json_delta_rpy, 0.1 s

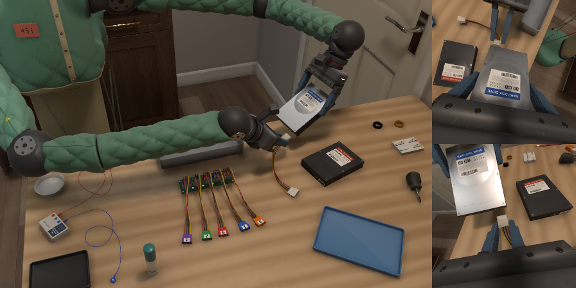R 628 584 59, -13 78 -62, 99 17 0, 22. L 571 703 126, 7 -44 -89, -99 -17 0, 102. Camera 1407 99 863, -69 25 -67, 34 94 0

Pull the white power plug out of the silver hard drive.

{"right": {"position": {"x": 0.1, "y": -0.1, "z": 0.0}, "grip": 0.01}, "left": {"position": {"x": 0.0, "y": 8.2, "z": -8.3}, "rotation": {"roll": -2.9, "pitch": -0.6, "yaw": 0.0}, "grip": 0.83}}
